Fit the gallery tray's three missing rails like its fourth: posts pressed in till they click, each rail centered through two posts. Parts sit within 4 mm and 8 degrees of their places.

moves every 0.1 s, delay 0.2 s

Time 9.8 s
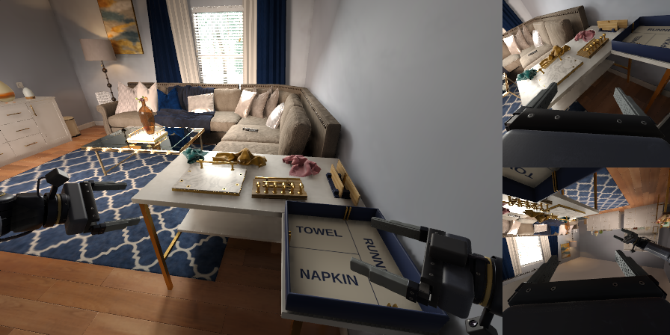C528 R552576316428522566433504426110e579555201 L421587358559542569557538427110e435546259 E515528

hold
B500503501
B502512502
L499500500 B504525505
B505536507
B506546509
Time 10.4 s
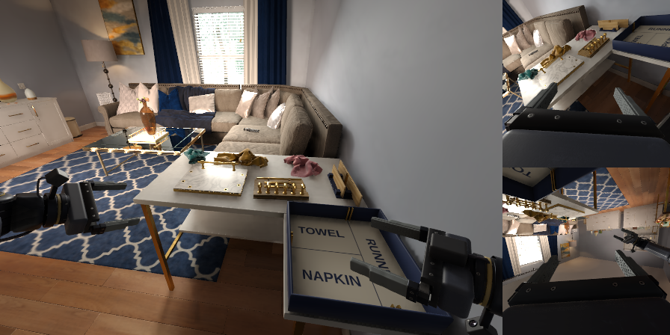C528 R552576317428522566433504426110e579555201 L421586358559542569557539427110e436546259 E514528

R499499499 B507555510
B508561512
B508565513
B508564513
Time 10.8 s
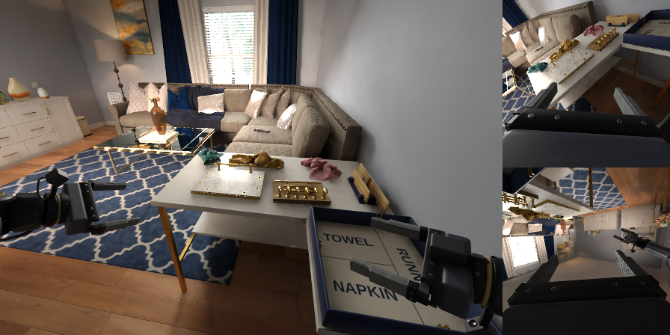C528 R552576316428522566433504426110e581555200 L421587358559542569557539427110e438546258 E515528

B508563512
B507559511
B507554510
B506545509
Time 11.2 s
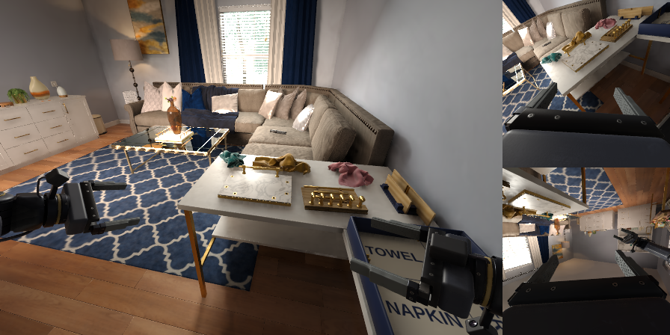C528 R552576316428522566433504426110e582555200 L421587358559542569557538427110e439546258 E515528

B505535507
B503524505
B502512503
B504504502
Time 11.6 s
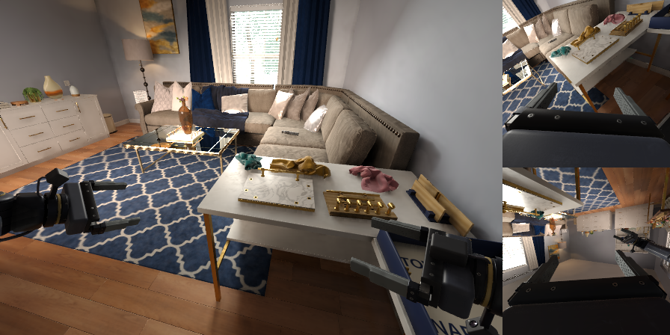C528 R552576316428522566433504426110e580555200 L422587358560542569557538427110e437546258 E515528

B513502502
B525504505
B536506508
B546507510
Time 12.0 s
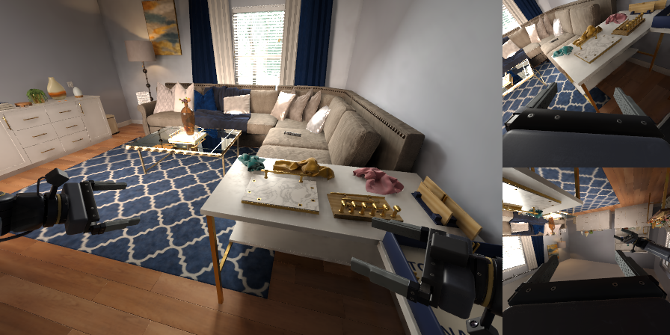C528 R552576317428522566433505426110e578555201 L421586358559542569557539427110e435546259 E515528

B555509511
B560510512
B562511513
B564511513
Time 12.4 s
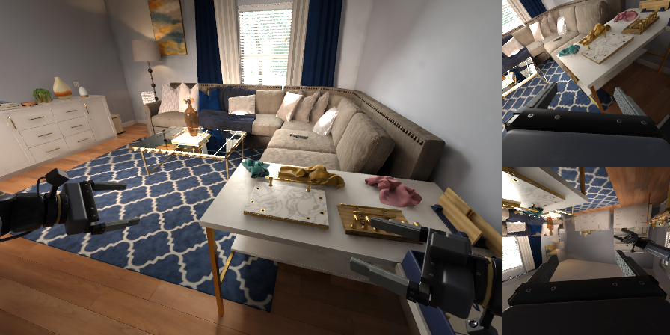C528 R552576316428522566433504426110e578555198 L421587358559542569557538427110e435546256 E515528

B565511514
B562510513
B555509512
B547508510
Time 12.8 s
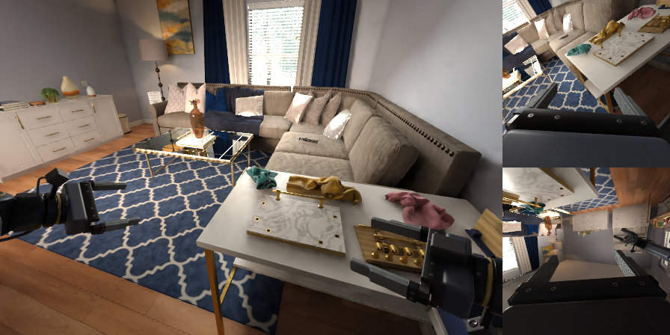C528 R552576316428522566433504426110e578555197 L421587358559542569557538427110e435546256 E515528

B539506508
B529504506
B517503504
hold
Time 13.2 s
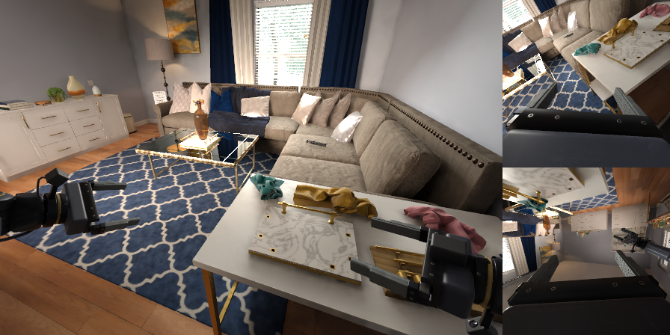C528 R552576316428522566433504426110e578555199 L421587358560542569557538427110e435546257 E515528

hold
hold
hold
hold
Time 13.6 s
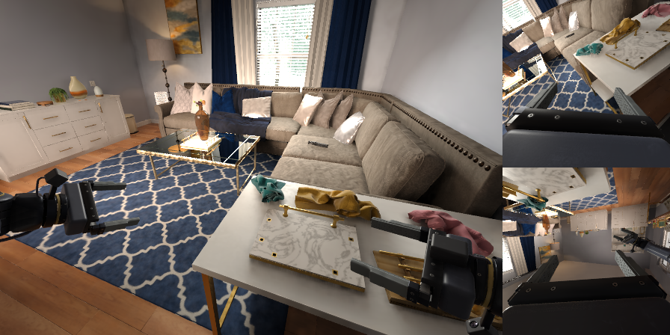C528 R552576316428522566433504426110e579555201 L421587358559542569557538427110e436546259 E515528

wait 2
R500499499 L500498499
R500494500e500495500 L500494500e500495500
R500487500e500487500 L500488500e500487500
R500481499e500481500 L501481500e500481500
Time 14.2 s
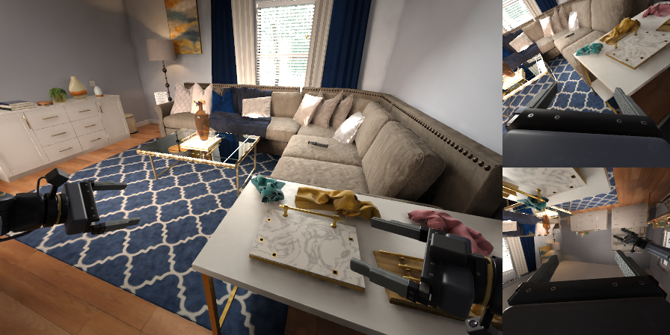C528 R552576316428522566433504426110e579555201 L421587358559542569557538427110e435546259 E515528

R500476499e500479500 L500475499e500478499
R501473499e500478500 L500472499e501478499
R500476500e500479500 L500476499e500479500
R500478500e500479500 L500478500e500479500
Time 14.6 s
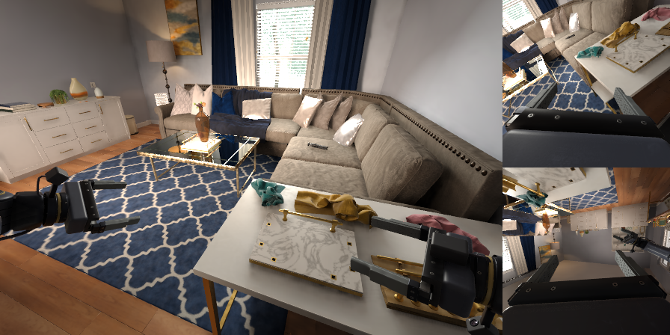C528 R552575316428522566433504426110e579555201 L421586358559542569557538427110e435546259 E515528

R500480499e500479500 L500480500e500479500
R500478499e500479500 L501478500e500479500
R501479500e500479500 L501479499e500480500
R500479500e500479500 L500480499e500480500
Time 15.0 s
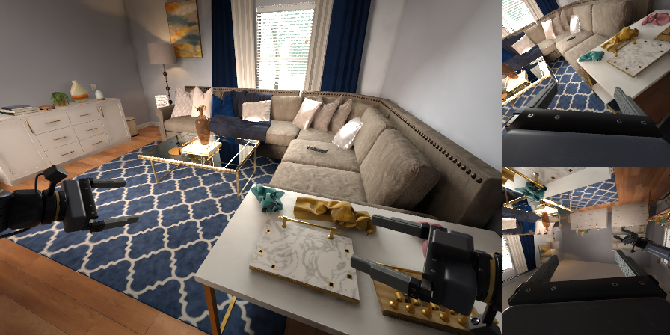C528 R552574316428522566433504426110e579555201 L421585358559542569557538427110e436546259 E515528

R500479499e500479500 L500479499e500479500
R500480499e500480500 L500480500e500479501
R501482500e500479500 L500481500e500479501
R500487500e500480501 L500487500e499481501
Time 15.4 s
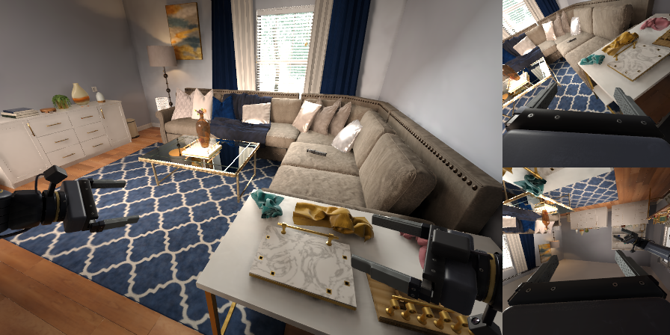C528 R552574316428522566433504426110e578555201 L421585358559542569557538427110e436546259 E515528

L500494499e499489501
hold
hold
hold
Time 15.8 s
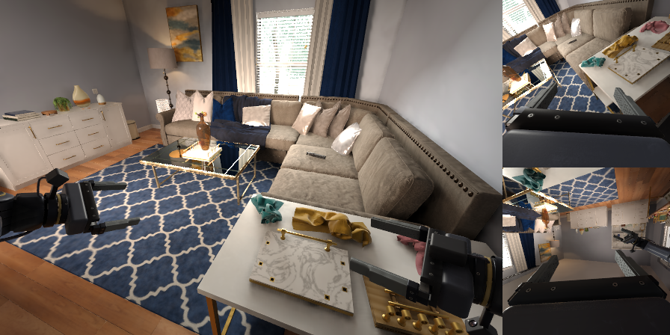C528 R552576316428522566433504426110e578555201 L421587358560542569557538427110e435546259 E515528

hold
E499501
E483509
E455526
E421545
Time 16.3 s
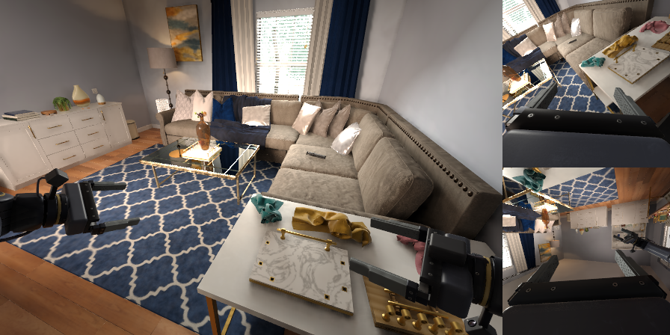C528 R552576317428522566433504426110e579555202 L421587358559542569557538427110e435546259 E514528

E399558
E394561
E410552
E441534
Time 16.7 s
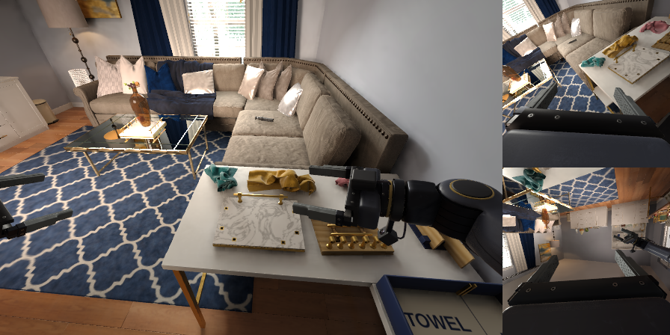C539 R522572329411522540460504408110e584551228 L385583326535542584577538449110e429542237 E496539

hold
hold
hold
hold
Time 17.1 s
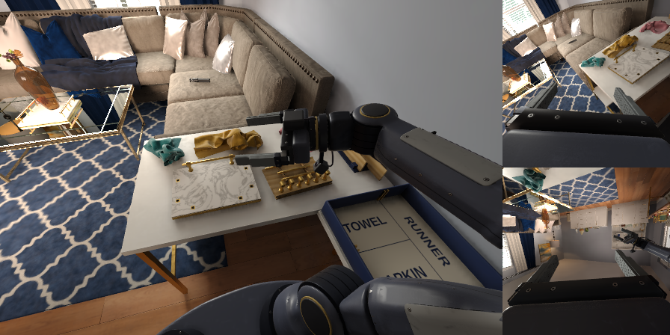C547 R496570331404522516485504401110e581548250 L364580294512542590587538470110e430539220 E481547

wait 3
R501502501501500499500
R501509503505499495500
R501519507509498489500
R502528510514497484500
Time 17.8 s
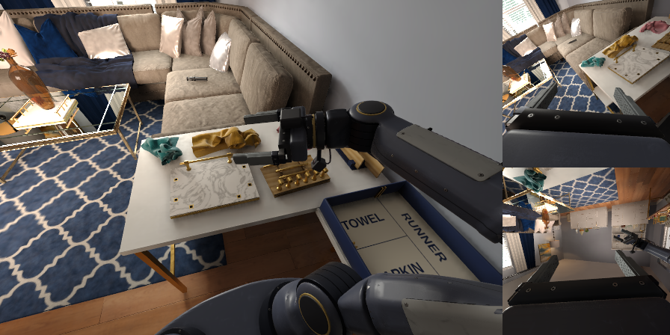C547 R496570332404524515486506401110e581548251 L364580294511542590588538471110e430539219 E481547

R504537513518494479500e490493512
R508544516522491474500e487491515
R513548520525488471500e487491519
R519551522527483468500e488491522
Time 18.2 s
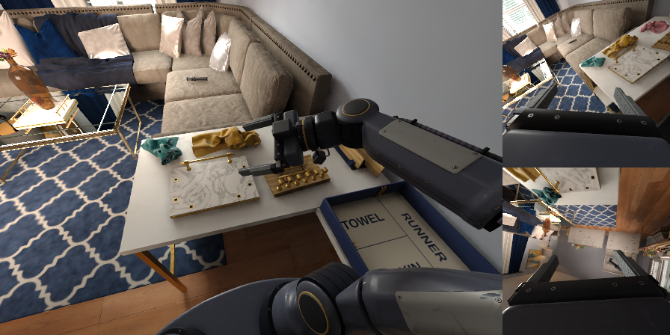C547 R497584337412544517497530405110e579546255 L364580293511542590588538471110e430539219 E481547

R524551523527479467500e488493524
R528549525527475466500e488494526
R530544526525472466500e490495527
R533541527524469466500
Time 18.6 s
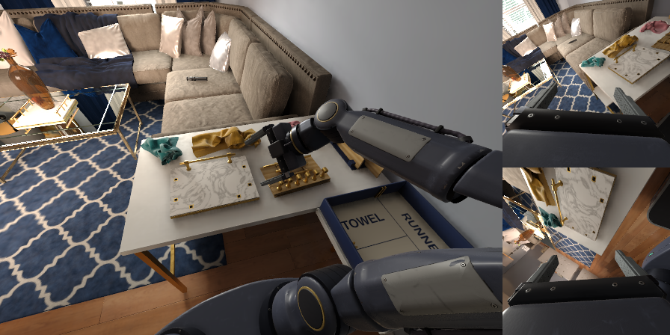C547 R505605346435574520542556429110e573542264 L364580293511542590588538471110e430539219 E481547

R533536527521467468500
R530529526518468471500
R527525525515469473500
R523520522512472476500
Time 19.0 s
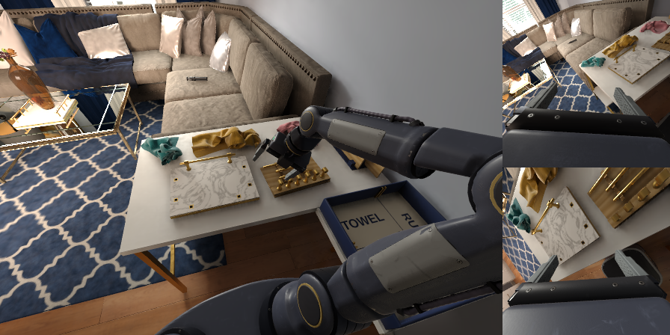C547 R518622358465591524589540478110e570541276 L364580293511542590588538471110e430539219 E481547

R519515518510476481500e500504518
R515511515508480485500
R511508511505486489500
R505504507503491494500
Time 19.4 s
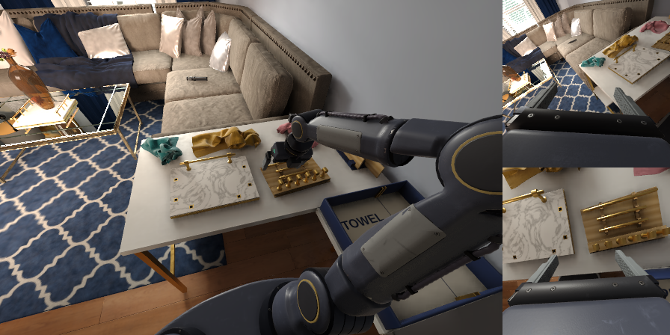C547 R528631367485594530597509521110e568542285 L364580293511542590588538471110e430539219 E481547

R502501502501496498500
hold
hold
hold
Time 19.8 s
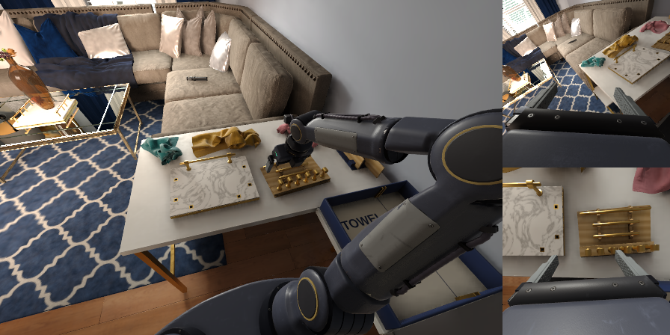C547 R530633370489594532594500533110e568543288 L364580293511542590588538471110e430539219 E481547

hold
hold
R501499498
hold
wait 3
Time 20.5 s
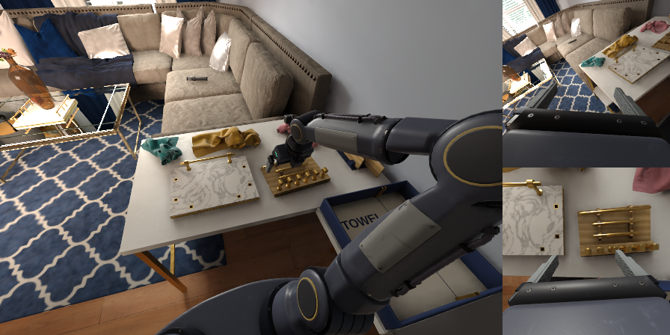C547 R530632369489594532594500533110e568542288 L364580293511542590588538471110e430539219 E481547

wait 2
R500505500500500500460
R500513501500500500460
R501526503501501500460
R501535503
R501534502500500500460
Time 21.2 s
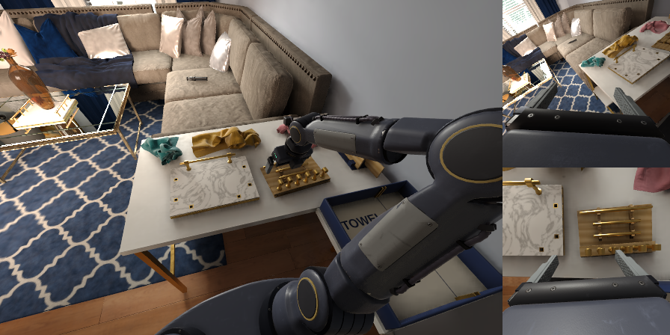C547 R530635370489594532594500533110e568543290 L364580293511542590588538471110e430539219 E481547

R501527501500500500460
R501514500500501500464
R500505500
hold
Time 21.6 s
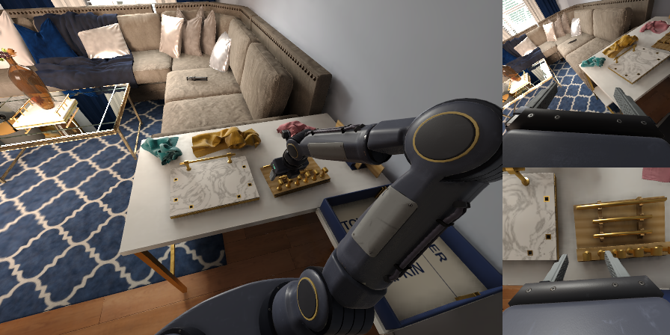C547 R530649371489594532595500532068e567545298 L364580293511542590588538471110e430539219 E481547

hold
R501499499
hold
hold
hold
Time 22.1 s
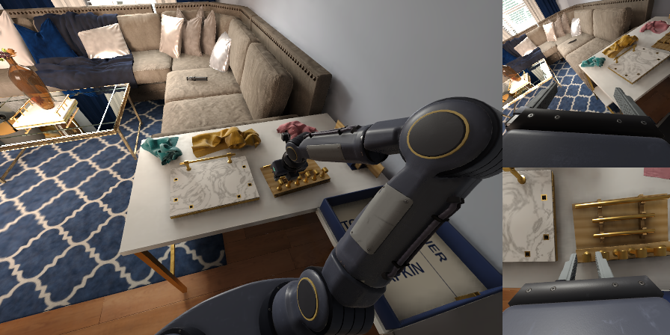C547 R530650371489594532595500531034e567546300 L364580293511542590588538471110e430539219 E481547

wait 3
R500504499
R500509499
R501515499
R501519499
R500516499
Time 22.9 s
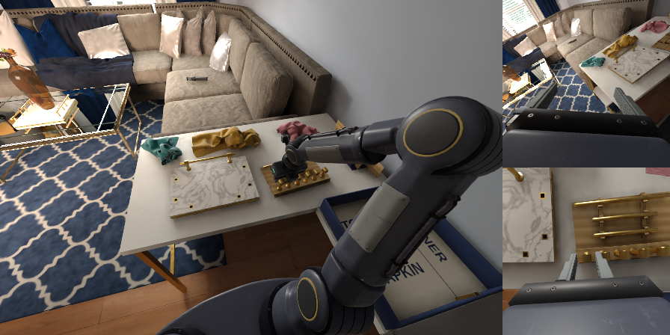C547 R530653371489594532595500531034e566546301 L364580293511542590588538471110e430539219 E481547

R500511499
R501504499
hold
hold
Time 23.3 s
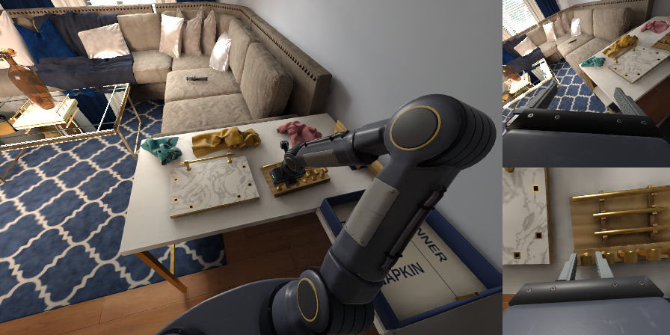C547 R530659371489594532595500531034e565548305 L364580293511542590588538471110e430539219 E481547

R500499499501500500466
hold
hold
hold
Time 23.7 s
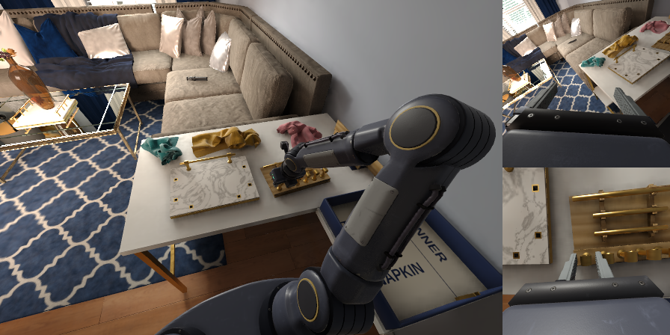C547 R530659371489594533595500531034e565548305 L364580293511542590588538471110e430539219 E481547

hold
hold
hold
hold
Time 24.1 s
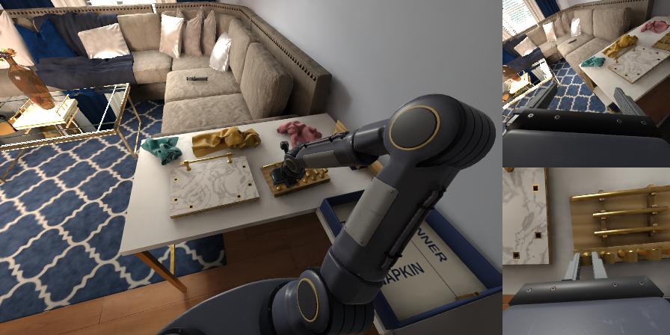C547 R530659371489594533595500531020e565548305 L364580293511542590588538471110e430539219 E481547

R501493500
R499487500
R490482500
R478481501
R462486504e490502510
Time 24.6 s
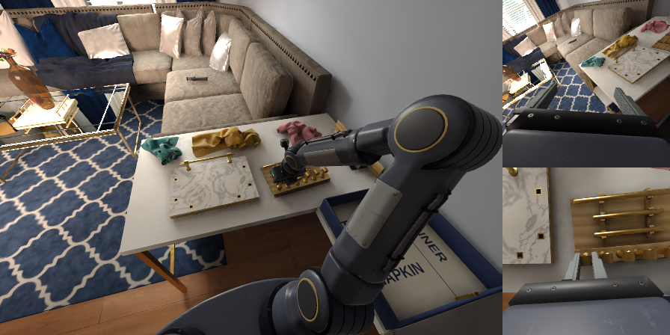C547 R529656371489594533595500531020e565547304 L364580293511542590588538471110e430539219 E481547

R451495505500501500500
R444499506
R443499506500501500500
R443499505
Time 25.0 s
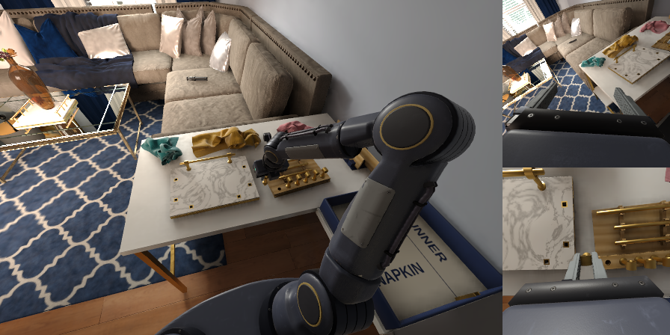C547 R512652373490594533595500530020e561548307 L364580293511542590588538471110e430539219 E481547

R443500505500501500500
R444500505501501500500 L501499499
R444500506
R443499506500501501500
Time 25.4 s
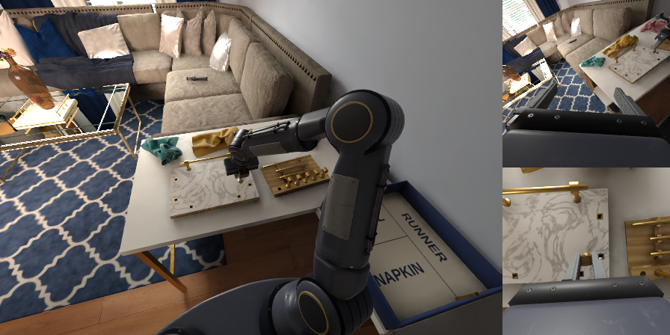C547 R488652376491594533596499529020e546551317 L364580293511542590588538471110e431539219 E481547

R444499505500501501500
R444500505
R444500505501501500500e459523511
R445500506
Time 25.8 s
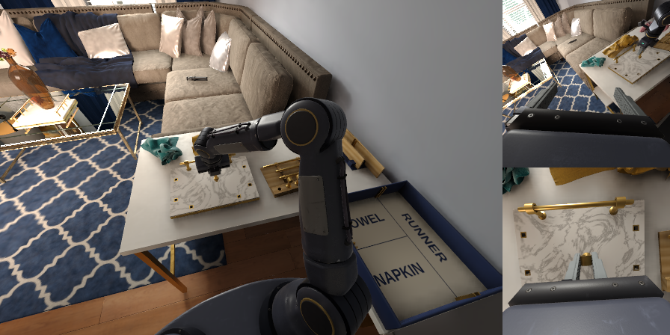C547 R463652378491594533596499528020e529557323 L364580293511542590588538471110e431539219 E481547

R445499506501501501500
R446499506501501501500
R448500505
R459502504500501501500
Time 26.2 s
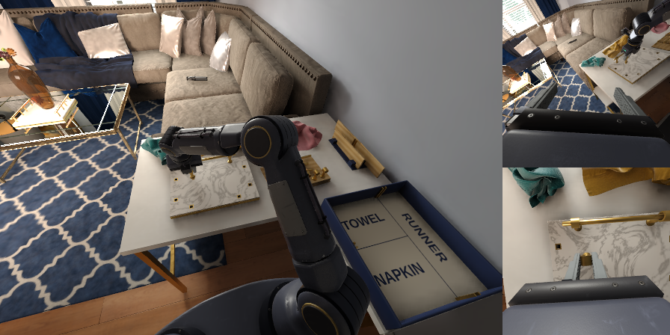C547 R439652381492594534597499526020e511568327 L364580293511542590588538471110e431539219 E481547

R472504503
R486504502
R496502501
hold
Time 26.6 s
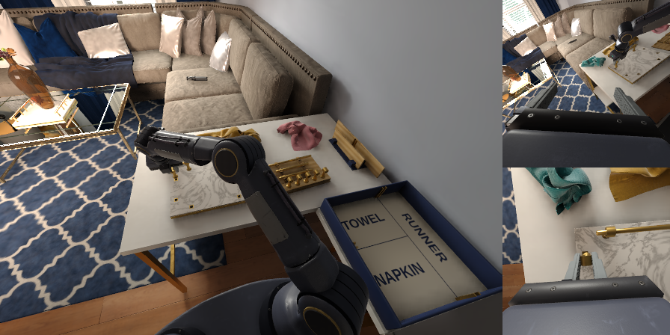C547 R423654383492594533597500525020e495580327 L364580293511542590588538471110e431539219 E481547

hold
hold
hold
R502499500
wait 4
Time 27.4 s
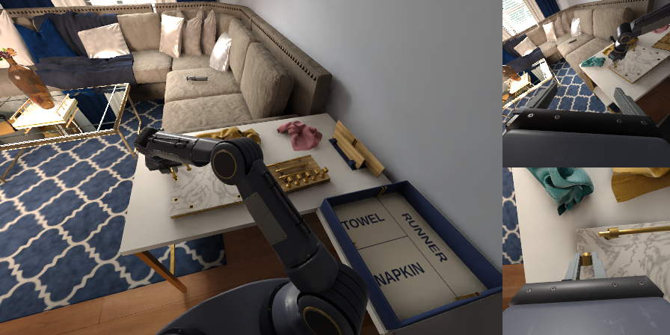C547 R422655383491594534597500525020e494582327 L364580293511542590588538471110e431539219 E481547

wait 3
R501501499
R501503499
R501505499
R502505500
R502505500
R501504499
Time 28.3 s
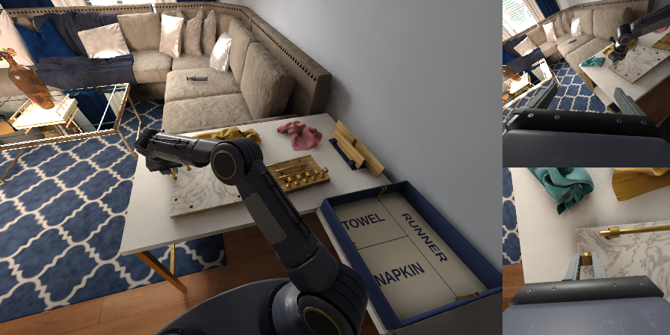C547 R422656383491594534597500525020e494582327 L364580293511542590588538471110e431539219 E481547

R501504499
R501504500
R501505500
R501506499
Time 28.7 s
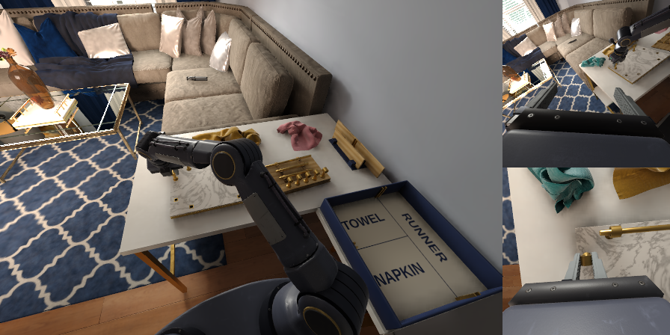C547 R422659383491594534597500525020e494583327 L364580293511542590588538471110e431539219 E481547

R502508499
R502511499
R502513500
R502515499499500499500
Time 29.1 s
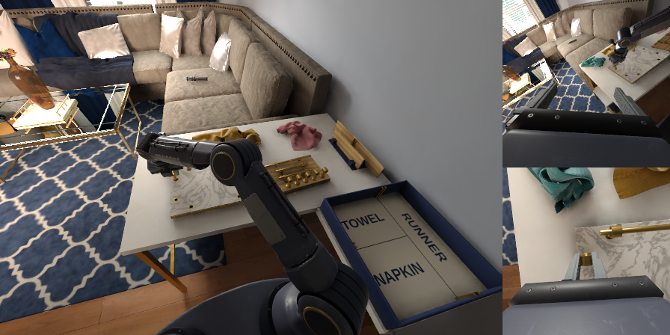C547 R422659383491594534597500525020e494583328 L364580294511542590588538471110e431539219 E481547

R501500500500500500500
R502499499499500499500
hold
hold
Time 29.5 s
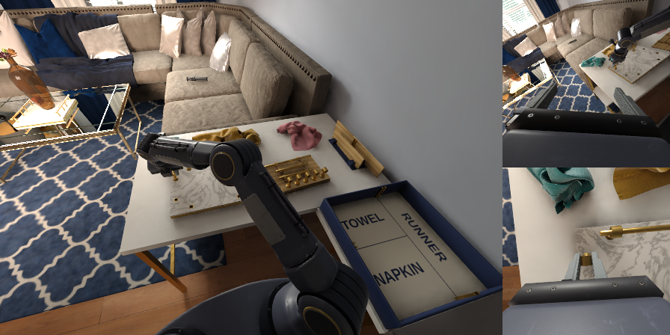C547 R422659384491593535597500525020e494583327 L364581294511542590588538471110e431539219 E481547

hold
R501500499
hold
R502499499
R502497499
hold
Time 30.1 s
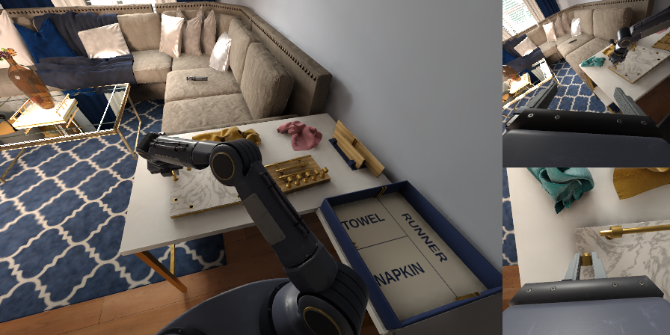C547 R422659383492594534597500525020e494583327 L364580293511542590588538471110e431539219 E481547

hold
hold
hold
R501498499
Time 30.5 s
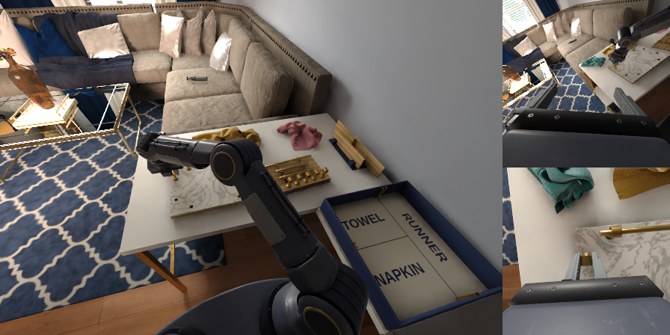C547 R422659383491594534597500525020e494583327 L364580293511542590588538471110e431539219 E481547

hold
hold
R501499499500500500514
hold
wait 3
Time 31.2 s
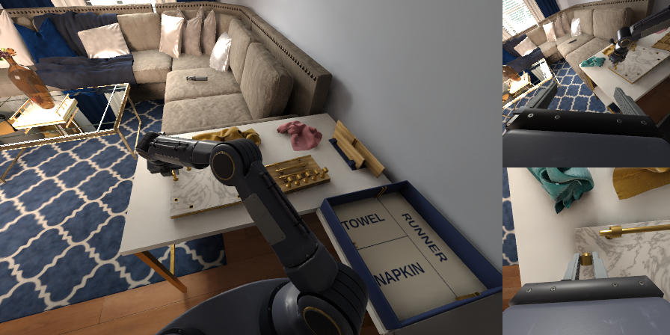C547 R422658383492594534597500525030e494583327 L364580293511542590588538471110e431539219 E481547

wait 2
R502493499
R502486500
R502482502
R503483505
